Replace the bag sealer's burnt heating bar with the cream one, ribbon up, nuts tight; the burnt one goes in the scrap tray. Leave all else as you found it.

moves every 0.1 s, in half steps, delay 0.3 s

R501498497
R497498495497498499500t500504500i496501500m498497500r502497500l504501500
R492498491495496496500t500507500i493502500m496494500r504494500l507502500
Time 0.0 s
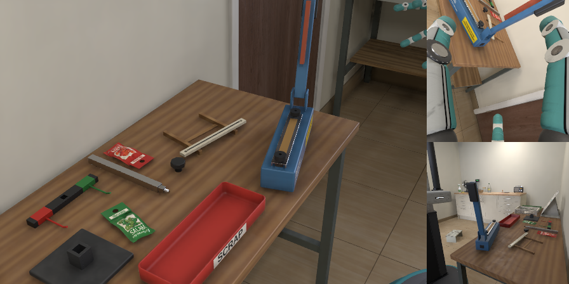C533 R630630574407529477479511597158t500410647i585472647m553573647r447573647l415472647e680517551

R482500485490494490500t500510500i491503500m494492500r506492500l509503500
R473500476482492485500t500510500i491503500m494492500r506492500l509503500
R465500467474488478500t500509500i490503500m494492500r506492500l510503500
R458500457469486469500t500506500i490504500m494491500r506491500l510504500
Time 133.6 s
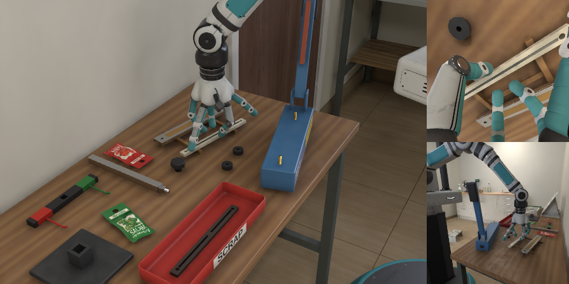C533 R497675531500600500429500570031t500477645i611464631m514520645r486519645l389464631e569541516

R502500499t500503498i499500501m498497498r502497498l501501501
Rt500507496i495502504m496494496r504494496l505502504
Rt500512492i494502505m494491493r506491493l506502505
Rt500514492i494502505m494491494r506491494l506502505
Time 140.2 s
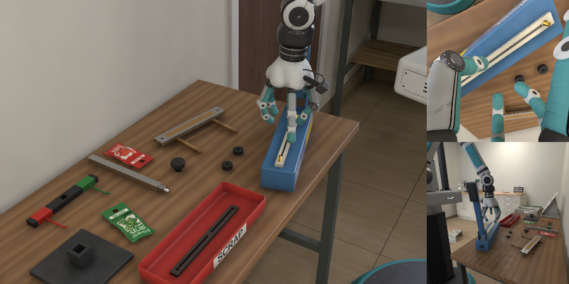C533 R537653509492600501405492531053t500465647i612464630m520528647r480527646l388463629e598506504

R438506528500516541500
R430506535501516538500i501500499
R420504545499518531500
R413502553496522518500
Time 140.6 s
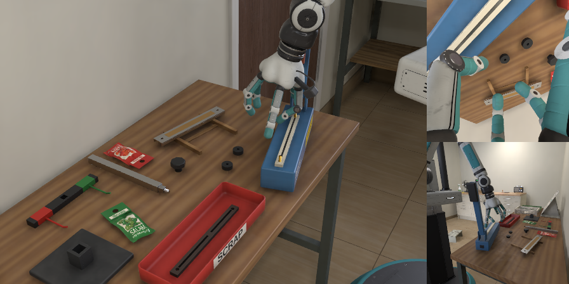C533 R526652514466594504414467539054t500465647i613463629m521529647r480528647l388464629e599505505

R412504556493522499500
R417506556491518484500
R426510556489518472500
R435512552488516463500
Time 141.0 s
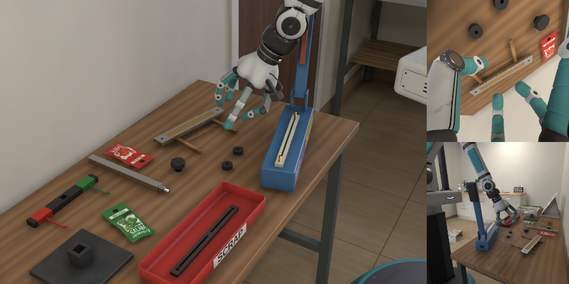C533 R508654524452587509427455551054t500465647i613463629m521529647r480528647l388464629e592511508

R447512544490514462500
R454512537491512464500
R463514532491510468500
R471516526492508474500
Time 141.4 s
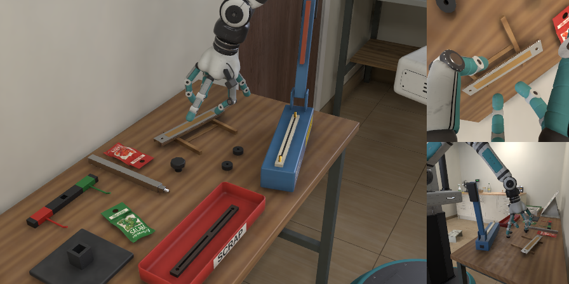C533 R492657535474596506427477564054t500465647i613463629m521529647r480528647l388464629e581523514

R482516517495506482500
R491516509497502490500
R497512504
R500504500502500499500
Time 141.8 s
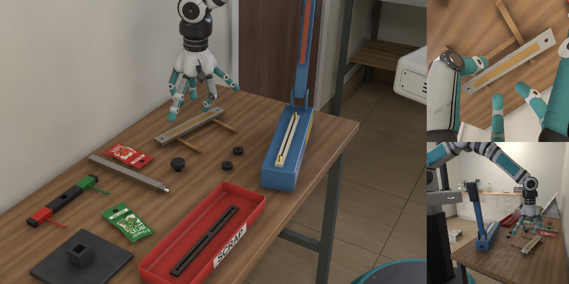C533 R485661541497600501428497570054t500465647i613463629m521529647r480528647l388464629e570540519

hold
hold
hold
R498510505
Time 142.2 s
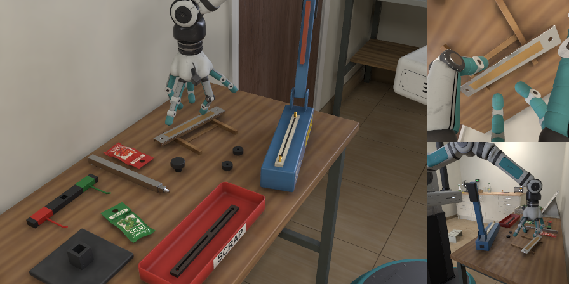C533 R484663542500600500429500570054t500465647i613463629m521529647r480528647l388464629e568546520

R492524511t500504499i498500501m498497499r502497499l501500501
R489540513498500501500t500501500i499500500m499499500r501499500l499500500
R489546513t500503499i499500500m498497499r502498499l500500501
R494540510t500508497i498501502m496494498r504494498l504501504
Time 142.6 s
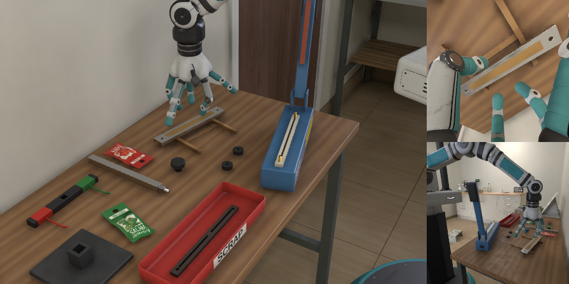C533 R483665543500600500429500570054t500465647i613464629m521529647r480528647l388464629e567547520

R498530505t500501500i501500499m499498500r501499500l501500500
R501524502t500503501m498497501r502497501
R503520501t500504502m497496501r503496501
Rt500508501m495493501r505493501
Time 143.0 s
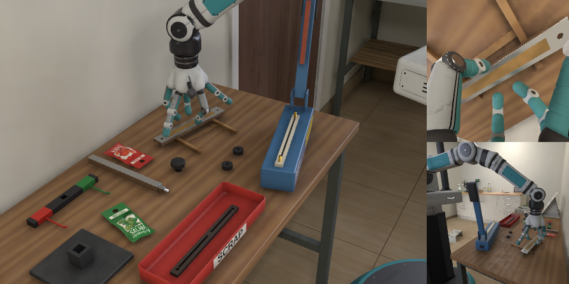C533 R481674545500600500429501570043t500472645i611464630m518524645r483524645l389464631e564556522

R502500499t500503499i500500501m498497499r502497499l497499497
Rt500507496i498500502m496495497r503495497l499500499
Rt500512493i495501504m494492494r506492494l502501502
Ri494502505m494491495r506491495l504501504
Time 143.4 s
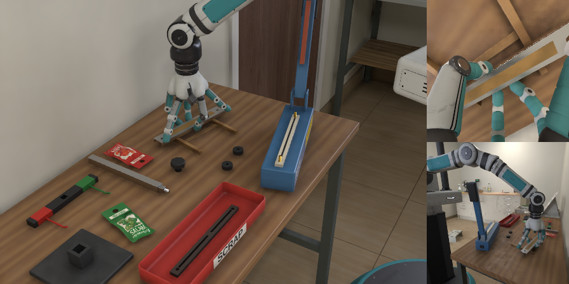C533 R480678546500600500429500570036t500474647i612464629m515521647r485521647l392465633e564560522

Rt500513494i494502505m495490496r506490496l505501504
Ri494502505r504490496l505501503
Ri494502505m496490496l504502503
Ri494502504l503501502
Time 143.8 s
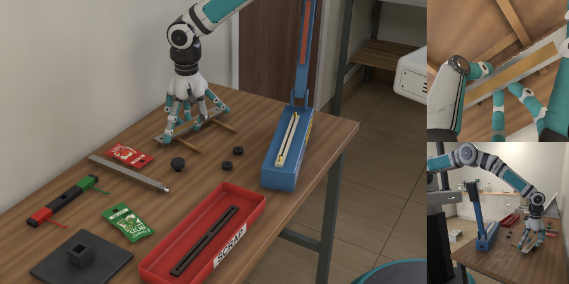C533 R480678545500600500429500570033t500475646i608465633m513520645r487520645l395466636e564560522

Ri494502504m497490496l505502503
R503496501i494502504
R503488501i493502504r503490496
R503476501i493502504m497490495l504501502
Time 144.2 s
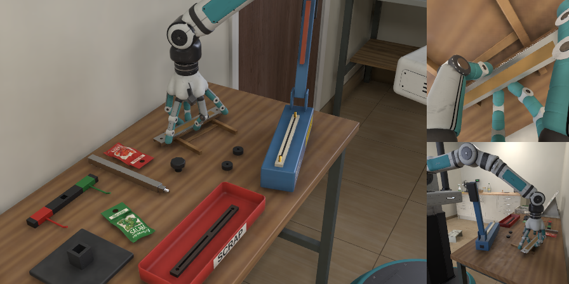C533 R480678545500600500429500570033t500475646i602467638m513520646r487520646l400467639e564560522

R503458498i494502503l504501502
R505442497i495502502r502490495l504501502
R507424496500498500500m498490496l504501502
R515416494
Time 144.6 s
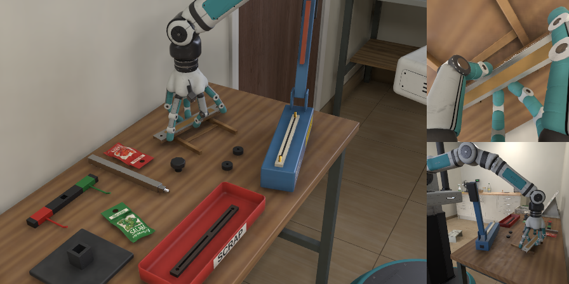C533 R480675546500600500429500570033t500475646i593469643m513519646r487520646l405469642e564558522

R524424486500496500500
R535440480500492500500t500514493r502490496l502501501
R548462471500488500500
R562478463500486500500
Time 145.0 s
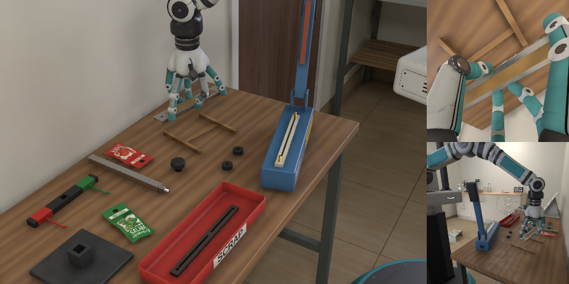C533 R482659544499600500428500569032t500474646i589471645m514519646r486519645l409470644e567547521

R578486451499482498500
R590486445499480498500
R599490440500478500500m499490496r501490496
R603494438500476500500
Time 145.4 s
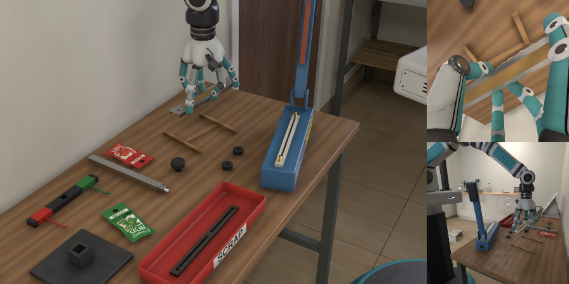C533 R493652537499600500422499562033t500474646i589471645m514519646r486519645l411471645e574532518

R604496437501476497500
R603500438501476497500
R597502441499478498500
R591506446499480498500
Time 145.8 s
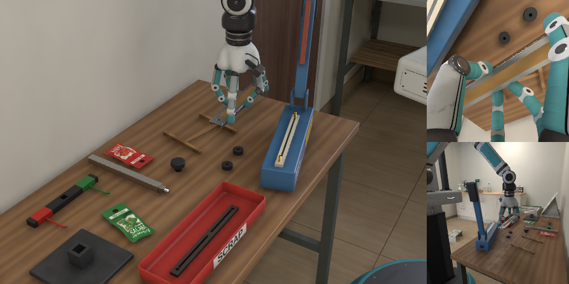C533 R515651524499600500412499548033t500474646i589471645m514519646r486519645l411471645e585518511

R574514456499484498500
R553524468500488500500
R530528483500492500500
R514524492m500489496r501490496
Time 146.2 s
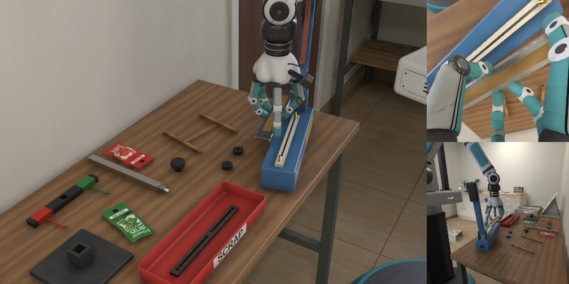C533 R535652512500600500406500533033t500474646i589471645m514519646r486519645l411471645e595508505

R503514498
R503504501
hold
hold
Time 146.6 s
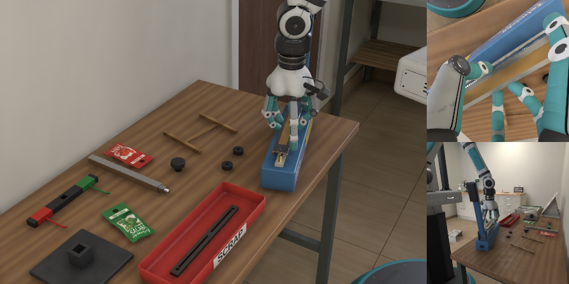C533 R540658508500600501404500528033t500474646i589471645m514519646r486519645l411471645e594509503

hold
R500504500
R500512500r500490497
R500516500498502501500
R502516499
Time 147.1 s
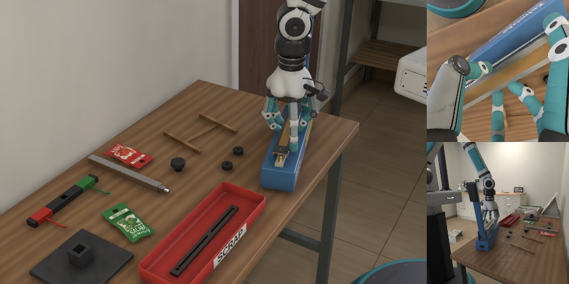C533 R540659508500600500404500528033t500474646i589471645m514519646r486519645l411471645e594509504

R502512499
R502510499
R503512501
R503512501
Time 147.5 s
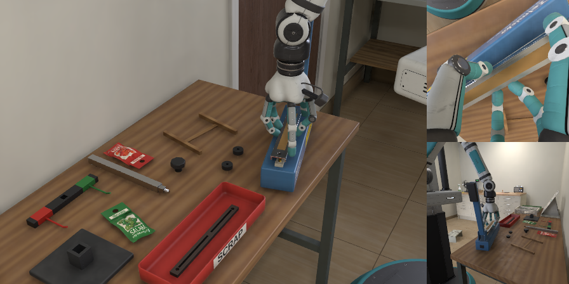C533 R540662508500600500404500529033t500474646i589471645m514519646r486519646l411471645e591511504

hold
hold
hold
R502500499
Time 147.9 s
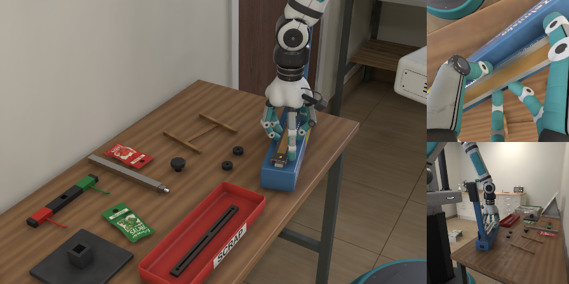C533 R540665508500600500404500529033t500474646i589471645m514519646r485519646l411471645e589513504

R502504499t500511495m499493497r501493497
Rt500504498m500497499r500497499
Rt500499500m501500500r499500500
R503500501500500500500m501500500r499500500
